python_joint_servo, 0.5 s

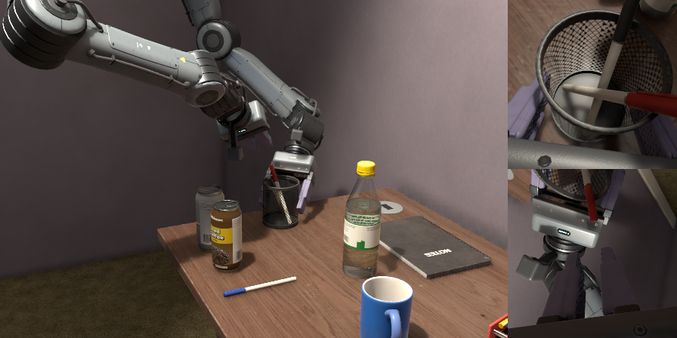R joints 38 41 -83 102 -24 -9 8, 374 10 910, 14 75 -64, -90 -18 -41, 20. L joints 18 -3 7 39 -67 -41 135, 422 12 772, -3 -77 -64, -100 4 0, 79. Torso joints 727. Base. Camera 788 -1109 1269, -34 88 -33, 93 36 0
right.servo_j([0.659, 0.710, -1.443, 1.780, -0.420, -0.152, 0.139])
right.gripper.move(0.020)
left.servo_j([0.320, -0.049, 0.130, 0.675, -1.173, -0.708, 2.359])
left.gripper.move(0.079)
torso.move(0.727)
base.move(0.000, 0.000, 0.000)

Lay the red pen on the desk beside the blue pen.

right.servo_j([0.641, 0.723, -1.448, 1.711, -0.401, -0.082, 0.092])
left.gripper.move(0.074)
